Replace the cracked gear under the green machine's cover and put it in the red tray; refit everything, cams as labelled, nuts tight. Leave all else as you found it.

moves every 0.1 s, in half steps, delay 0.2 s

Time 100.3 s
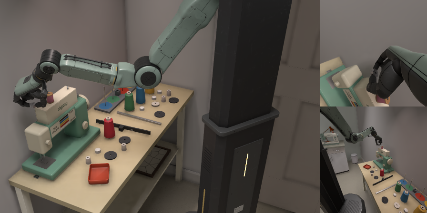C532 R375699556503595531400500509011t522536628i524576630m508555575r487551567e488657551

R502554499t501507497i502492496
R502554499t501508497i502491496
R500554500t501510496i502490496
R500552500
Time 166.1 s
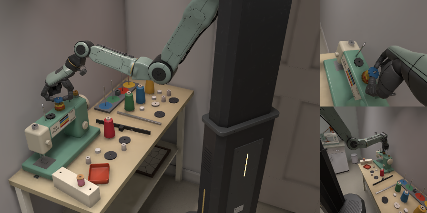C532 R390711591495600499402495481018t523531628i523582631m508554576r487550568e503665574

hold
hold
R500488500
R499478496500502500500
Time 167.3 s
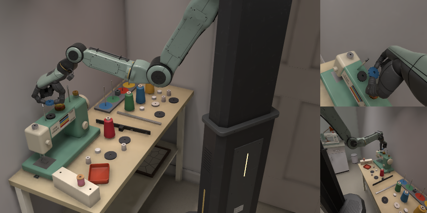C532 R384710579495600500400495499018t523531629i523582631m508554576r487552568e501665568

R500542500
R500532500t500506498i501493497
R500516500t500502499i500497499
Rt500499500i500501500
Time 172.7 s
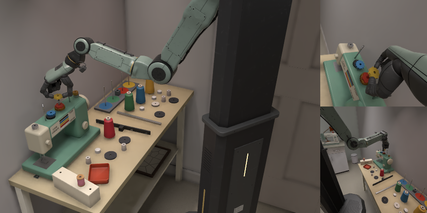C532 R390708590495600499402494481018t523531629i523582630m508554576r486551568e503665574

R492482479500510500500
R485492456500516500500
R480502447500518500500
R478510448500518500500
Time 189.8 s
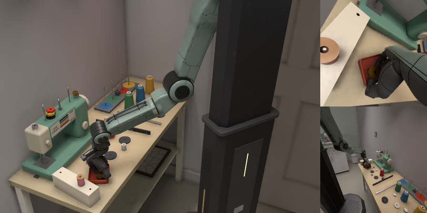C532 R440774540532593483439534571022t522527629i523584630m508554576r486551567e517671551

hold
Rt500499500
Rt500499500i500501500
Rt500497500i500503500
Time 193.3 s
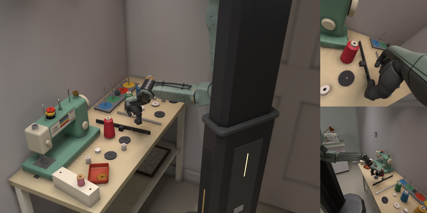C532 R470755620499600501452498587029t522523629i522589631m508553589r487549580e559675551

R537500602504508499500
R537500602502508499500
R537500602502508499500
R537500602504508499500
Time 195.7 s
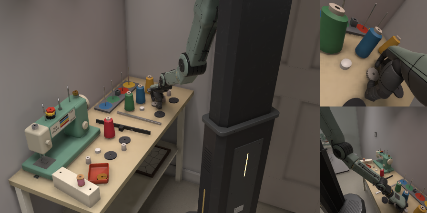C532 R495777688498600504467495594032t521521631i521591633m508553590r487549580e533668595

R501512498t501507499i501493499m500499496r500500496
Rt501508498i501491497
Rt501509498i501492496m500500496r500500496
R503508497498502501500t501509498i501492497m500500496r500500497
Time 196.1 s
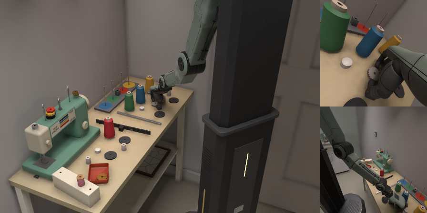C532 R495778688499600506467494594026t521525629i522587632m508553587r487549578e533668596

Rm500500496r500500497
Rm500500496r500501497
Rm500500496r500501497
Rm500500496r500501497
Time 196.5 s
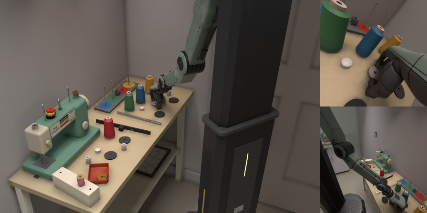C532 R495778688499600506467494594022t521528628i522585630m508552582r486549574e533668596

hold
Rm500501498r500501497
R503504497
R503502497
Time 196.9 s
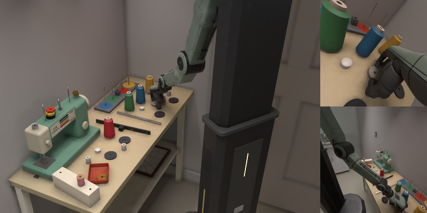C532 R495778688499600506467494594022t522528628i522585630m508552578r486551571e533668596

R503498497m500501499r500501498
R501490498
R501482498
R500486500t501505499i501495499r500500499
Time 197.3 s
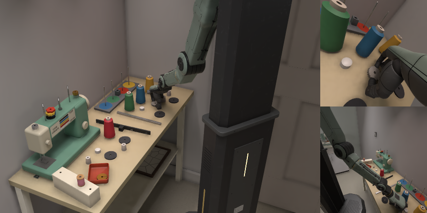C532 R495778688499600505467495594022t522528628i522585630m508553577r486552569e533668595

Rt500503499i500498499
R498498501r500499500
hold
Rm500500501
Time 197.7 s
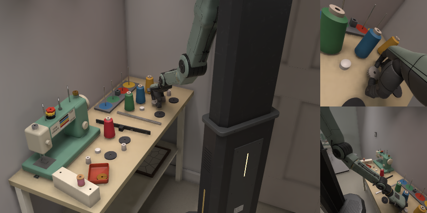C532 R495776688499600505468495594023t522528629i522585630m508554576r486552567e534669593

R500494500
R501472502
R500448500
R501432498
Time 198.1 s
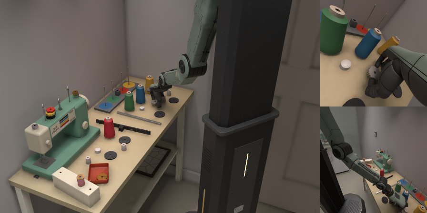C532 R495775688499600505468495594023t522528628i522586630m508554577r486551568e534670592

R501426498t500504499i501495499
R500424500t500505499m500500499
R499424502t500506499i501494499
R499422502t501507498i501493498
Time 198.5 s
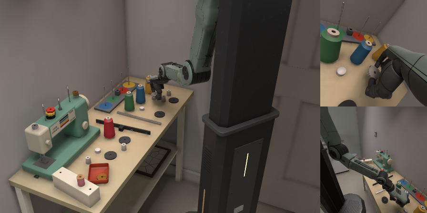C532 R495761688499600505468495594023t522528628i522586630m508554577r486551568e538673583

R500422500i501492498
R493424492498496501500t501508498
R480426483498492501500t500509498i501491498
R462434465500486500500
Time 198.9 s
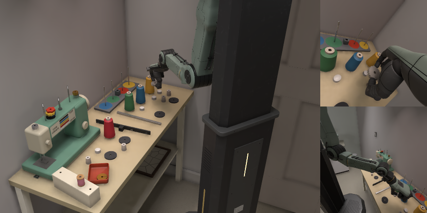C532 R495743688499600505468494594022t522528628i523586630m508554576r486551568e539674578

R443446448500478500500
R432452439498474501500
R431454437498474501500
R431454437498474501500
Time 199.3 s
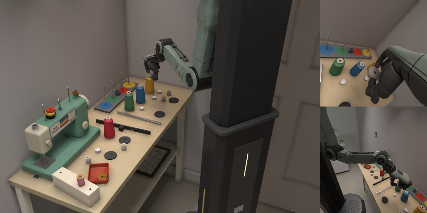C532 R487728680498600505458494590022t521528629i522585631m508554576r486551568e540675573

R431454435498472501500
R431454435498472501500
R431454437498474501500
R431454437498474501500
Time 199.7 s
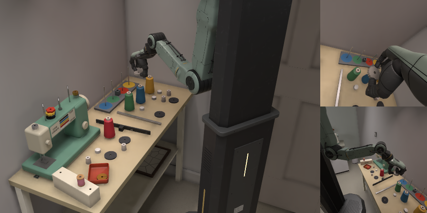C532 R472718666497600505440495580022t521528629i522585631m508554576r486551568e540675570

R431454437498474501500
R431454437498474501500
R429454438499472502500
R429456436499472502500
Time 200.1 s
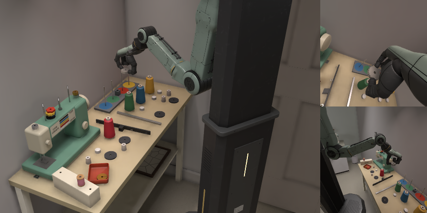C532 R457707652497600504426495567022t521528629i522585631m508554576r486551568e538675570

R429456436498474501500
R429462436498474501500
R429472438498476501500
R432484439498478501500
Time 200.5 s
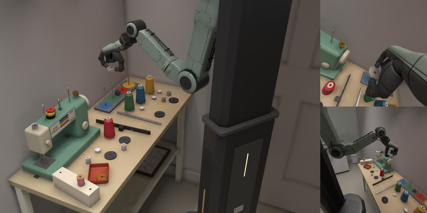C532 R442697638496600503414495551022t521528629i522585631m508554576r486551568e532674572

R436494438498480501500
R438500439499480502500t501508497i501492497
R437502442499482502500t501509497
R437502442498482501500
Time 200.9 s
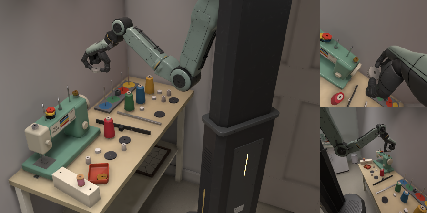C532 R427693624496600502407495535022t521528629i522585631m508554576r486551568e525672573

R437504442500482500500
R437504442501482502500
R439504441499482502500
R439502441499482502500
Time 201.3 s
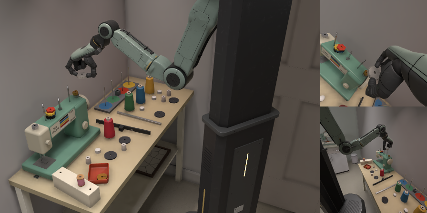C532 R413694610496600501402496522022t521528628i522585631m508554576r486551568e517671573

R439502441499482502500
R442508446500484500500
R448518453500486500500
R464534471499490502500
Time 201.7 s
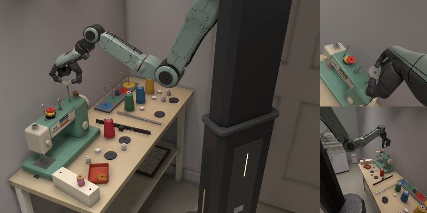C532 R399695597495600500400495508022t521528628i522585631m508554576r486551568e509668572

R485548492499496502500
R499540502
R503518503
Rt501508497i501493498r500501500
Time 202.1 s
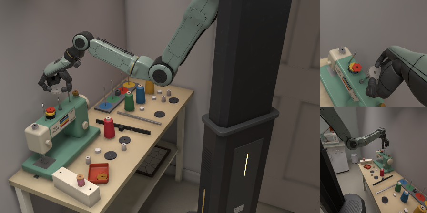C532 R390702590495600500400495500022t521528628i522585631m508554576r486551568e504666572

Rt501505498i501496499
Rt501504499
R500502500
R500504500m500500501r500499501
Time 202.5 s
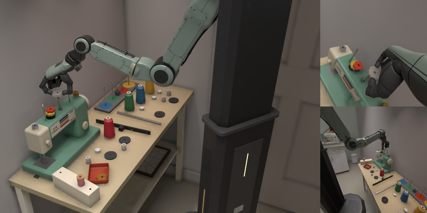C532 R391704591495600500400495500022t522528628i522585631m508554576r486552568e505666571

R500506500i500496499
R499508498
R501508498
R501510498
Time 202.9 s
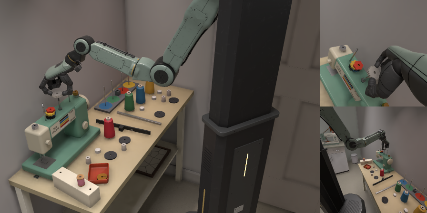C532 R391705591495600500400495500023t522528628i523586631m508554577r486551568e505666571

R500512500
R500512500
R500508500
hold
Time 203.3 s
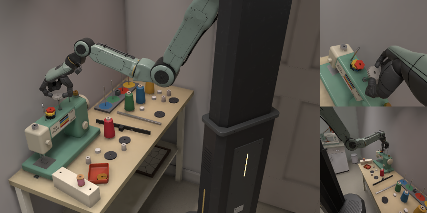C532 R391707590495600500400495500023t522528628i522586631m508554577r486551568e505666571

hold
R500500500
R501506502
R501512502
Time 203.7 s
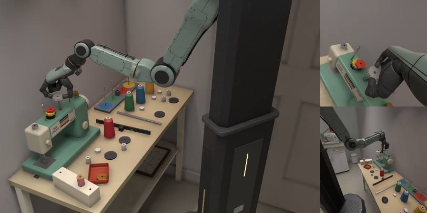C532 R391708590495600500400495500023t522528628i522586631m508554577r486551568e505666571

R500516500
R500516500
R502514499
R500518500t500505499i501495499
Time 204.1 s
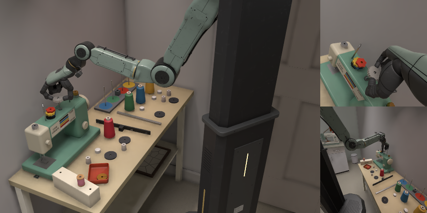C532 R391711590495600500400495500023t522528628i522586631m508554577r486551568e506666571

Rt500504499i501496499m500500499r500500499
R500502500
Rt500505499
hold
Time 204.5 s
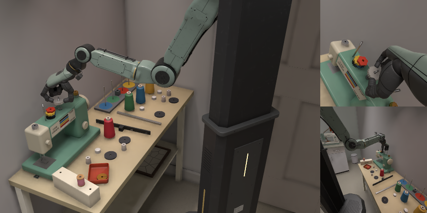C532 R391714590495600500400495500023t522528628i523585631m508554576r486551568e506667571

R500500500
R498510501m500500501r500500501
R500520500
R500522500
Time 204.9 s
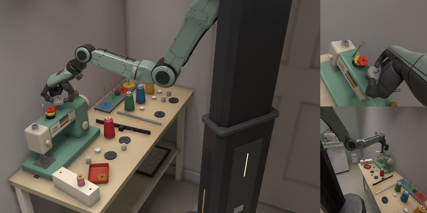C532 R391714590495600500400495500023t522528628i523586631m508554576r486551568e506667571

R500522500
R500522500
R500520500t500503499i500497499
R500514500t500501500i500499500
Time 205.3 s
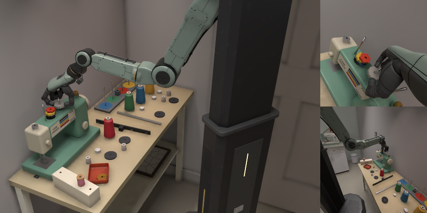C532 R391719590495600500400495500023t522528628i523586631m508554577r486551568e506667571

Rt500499500i500501500
hold
Rt500499500i500501500
Rt500499500i500501500
Rt500496500i500503500
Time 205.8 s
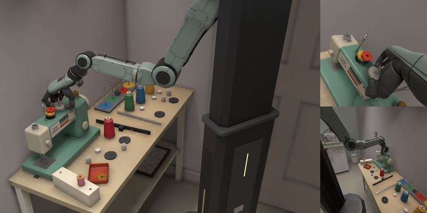C532 R391721590495600500400495500025t521527629i522587631m508554577r486551568e506667571

Rt498494503i499505502m500499504r500499503
Rt499495503i499503502m500499507r500499506
Rt500498502m500500507r501497508
Rm500500507r501498507
Rm500500506r500499505
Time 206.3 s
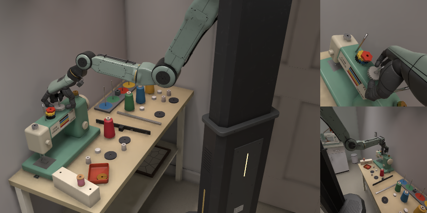C532 R391721590495600500400495500032t520521631i522591633m508553580r486550571e506667571

Rr500500503
hold
Rm500500501
R500496500
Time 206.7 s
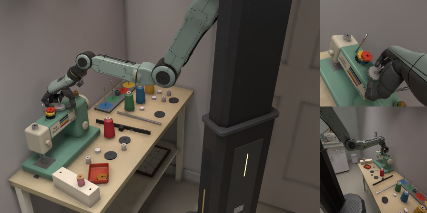C532 R391721590495600500400495500032t521521631i522591633m508553588r487548579e506667571

R500480500
R499464498t500502497i500499497
R495460491t500502500i500499500
R490464480t500505499i500496499m500500498r500500498
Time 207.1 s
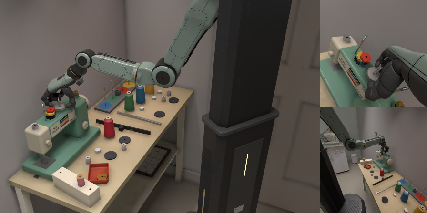C532 R391718590495600500400495500032t521521631i521591633m508553589r487548579e506667571

R481478466t500500501i500499500m500499500r500500501
R476494455t501503499i501496498m500500499r500500499
R479508456t501505499i501494498m500500496r500500497
R481516466t501509497i501492496m500500496
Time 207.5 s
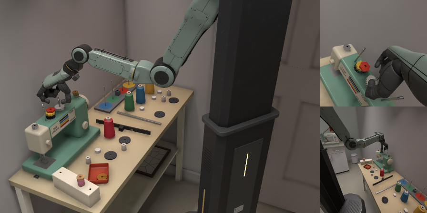C532 R388712585495600500400495500027t521524630i522588632m508552589r487548579e504666570

R490522480t500497499i499503500m500500502r500500502
R498524494i499506501
R502518501
Rt500499501i500498500
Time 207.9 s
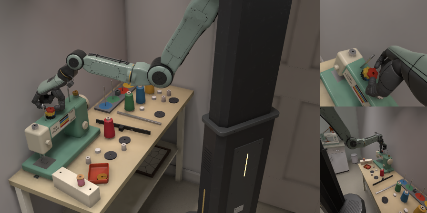C532 R384715578495600500400495500021t522529627i523585629m508552587r487548578e502665567

Rt500499500i501493500
Rt500499500i501489500
R500498500t500501500i500499500
Rt501506499i500499499m500500499r500500498
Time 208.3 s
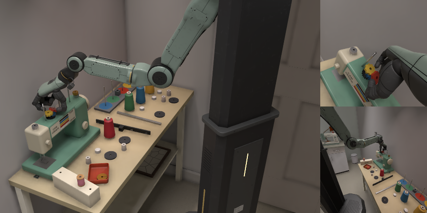C532 R384718578495600500400495500025t522524628i523584630m508553589r487548580e502665567

Rt500502500i500498500m500500501r499500500
Rt500504500r500500501
Rt500505501i500496501m500500501r500500501
Rt500509500i500497500
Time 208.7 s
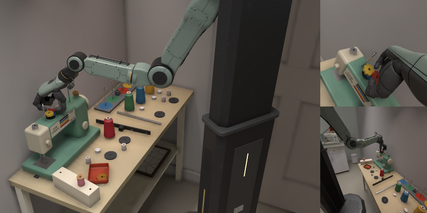C532 R384717578495600500400495500020t522527628i523580630m508553589r486548579e502665567

Rt500501499i500497499m500500499r500500499
Rt500503498i501494497m500500496r500500497
Rt500499500i500499500m499500500r501500500
Rt500503501i500501501m500500501r500500501
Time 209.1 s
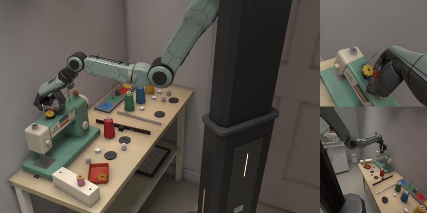C532 R384717578495600500400495500013t522533628i523576630m508553589r487548580e502665567

Rt500503501
Rt500502499i500498499m500500499r499500500
Rt501505498i501493498m500500496r500500496
Rt500500501i499500500m500500501r501500500
